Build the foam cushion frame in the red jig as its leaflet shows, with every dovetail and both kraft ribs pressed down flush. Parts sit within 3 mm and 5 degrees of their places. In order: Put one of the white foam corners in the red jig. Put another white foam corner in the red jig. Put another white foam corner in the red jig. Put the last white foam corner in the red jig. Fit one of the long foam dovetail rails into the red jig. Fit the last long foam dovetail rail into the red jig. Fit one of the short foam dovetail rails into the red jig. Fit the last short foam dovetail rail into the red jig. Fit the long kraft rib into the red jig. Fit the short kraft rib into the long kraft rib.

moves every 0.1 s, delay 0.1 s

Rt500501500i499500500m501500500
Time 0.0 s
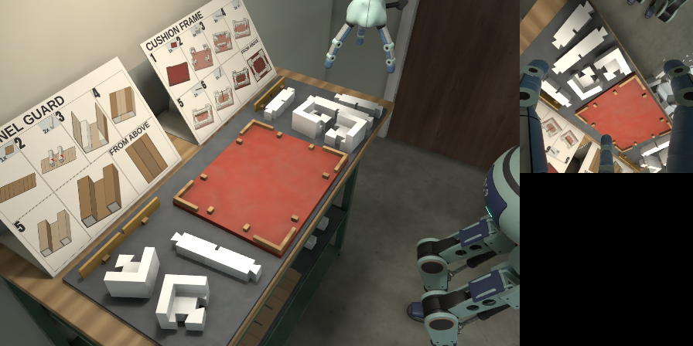C545 R556638480500600501484501401142t500418647i571541647m429541647e626545441

R500508505t500512500i490494500m510494500
R500520512
R500520512t500511499i491495499m509495499
R500510506t500507499i491495499m509495499
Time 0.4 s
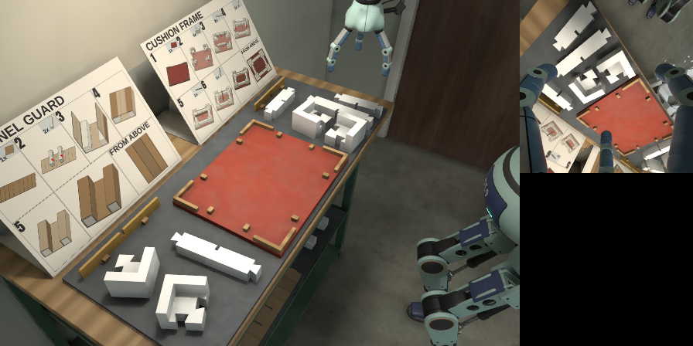C545 R556644484500600500484500401124t500430647i561535647m439535647e623547443

Rt500506500i490495500m510495500
Rt500505500i490494500m510494500
Rt500506500i489494500m511494500
Rt500507500i490494500m510494500 B501501499
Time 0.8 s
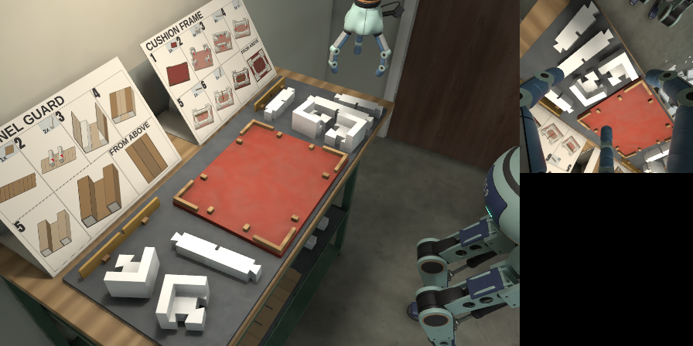C545 R556645484500600501484501401102t500438647i549529647m451528647e623547443

Rt500508500i490494500m510494500 B503504497
R500500499t500508500i490494500m510494500 B505508494
Rt500508500i490494500m510494500 B509512490
Rt500509500i490494500m510494500 B512516486
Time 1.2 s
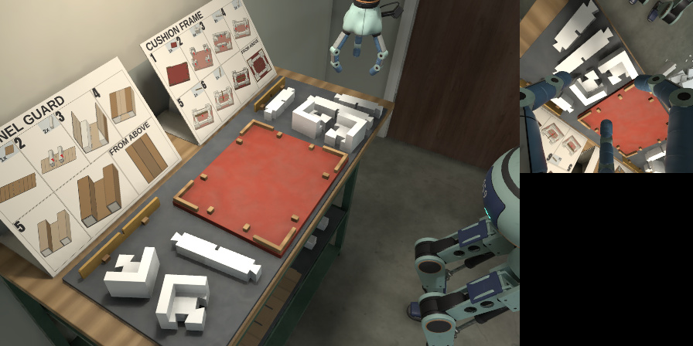C545 R554644483500600501482501402077t500447646i537522647m463522647e621547441

Rt500510500i490494500m510494500 B515521483
Rt500512500i491495500m509495500 B518524480
Rt500512500i496497500m504497500 B521527477
Rt500512500i497498500m503498500 B523530475
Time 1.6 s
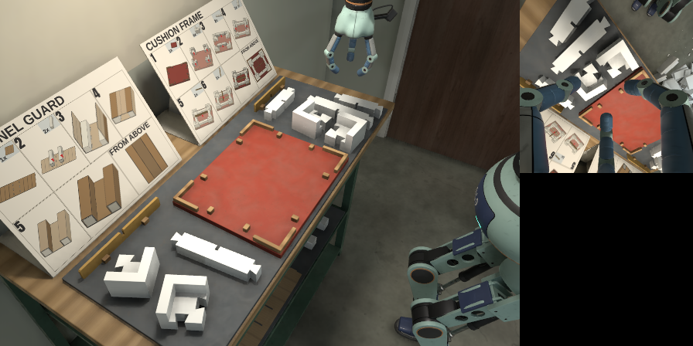C545 R548644480500600501476501403052t500461647i527516647m473516647e612547434

Rt500502500i496498499m504498499 B524533473
Rt500507498i487493496m513493496 B525534472
Rt500502499i498499499m502499499 B527535471
Rt500511497i490494496m510494496 B528536469
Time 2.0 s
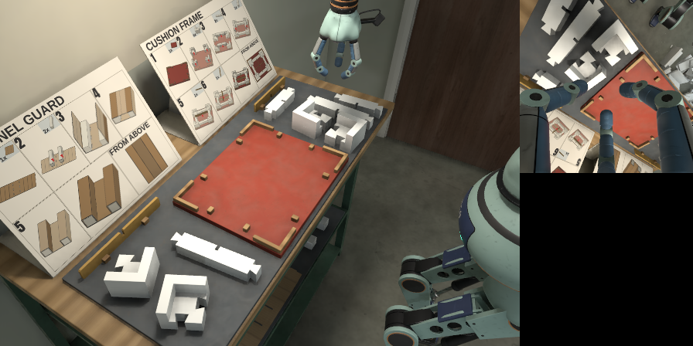C545 R540644476500600501468501405035t500469645i520511644m481511644e599547425

Rt500501501i506504502m494504502 B528537469
Rt500501500i499500500m501500500 B528537469
Rt500497502i508504503m492504503 B527536470
Rt500499501 B526534471
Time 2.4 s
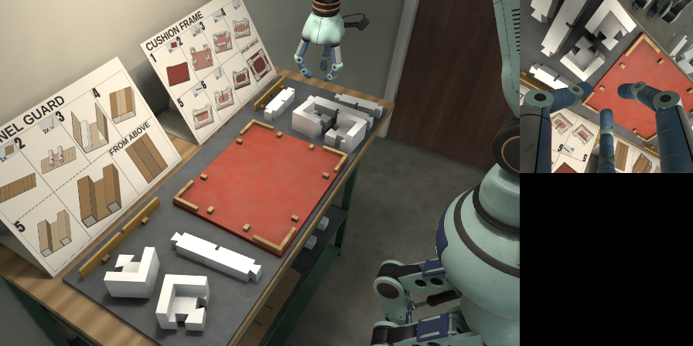C545 R529644473500600501459501409037t500471646i521513645m479513645e584547416

B525533472
B523531474
B521528477
B519525479
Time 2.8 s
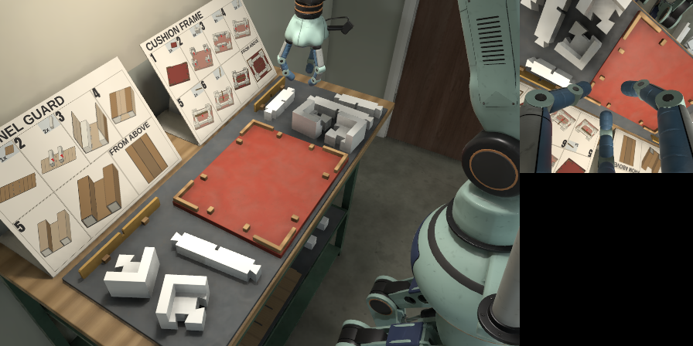C545 R520645471500600501452501412043t500470646i526514647m474514647e571547410

B516522482
B513518485
B510514489
B507509492
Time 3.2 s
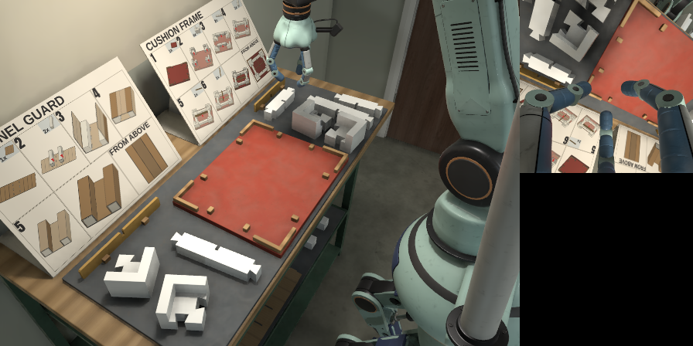C545 R515645471500600501448501415043t500470646i526514647m474514647e563547407

B504505495
hold
hold
hold
